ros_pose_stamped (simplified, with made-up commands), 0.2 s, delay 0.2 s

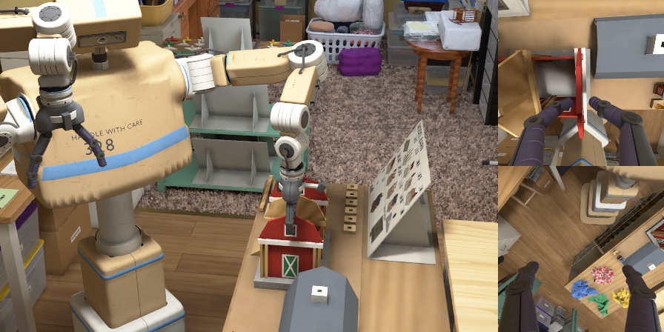R 336 -233 535, 0 0 -100, 0 100 0, 126, tips 0 -74 146, 0 74 147. L 356 326 204, -3 3 -100, 70 -71 -4, 23, tips 0 20 145, 0 -19 146. Base. Camera 1545 -667 1181, -72 52 -46, 59 81 -1
right_pose: {position: {x: 0.3359, y: -0.2332, z: 0.5352}, orientation: {x: 0.000, y: -1.000, z: 0.000, w: 0.001}}
right_gripper: {position: 0.1261}
right_thumb: {thumb_x: 0.0000, thumb_y: -0.0744, thumb_z: 0.1461}
right_index: {index_x: 0.0000, index_y: 0.0736, index_z: 0.1467}
left_pose: {position: {x: 0.3557, y: 0.3260, z: 0.2043}, orientation: {x: -0.924, y: -0.382, z: 0.009, w: 0.020}}
left_gripper: {position: 0.0230}
left_thumb: {thumb_x: 0.0000, thumb_y: 0.0203, thumb_z: 0.1452}
left_index: {index_x: 0.0000, index_y: -0.0193, index_z: 0.1460}
base: {forward: 0.0000, left: 0.0000, turn_left: 0.000}

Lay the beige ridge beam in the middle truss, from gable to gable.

right_pose: {position: {x: 0.3359, y: -0.2335, z: 0.5352}, orientation: {x: 0.000, y: -1.000, z: 0.000, w: 0.000}}
left_pose: {position: {x: 0.3557, y: 0.3258, z: 0.2046}, orientation: {x: -0.924, y: -0.382, z: 0.009, w: 0.020}}
left_gripper: {position: 0.0394}
left_thumb: {thumb_x: 0.0000, thumb_y: 0.0285, thumb_z: 0.1460}
left_index: {index_x: 0.0000, index_y: -0.0275, index_z: 0.1462}
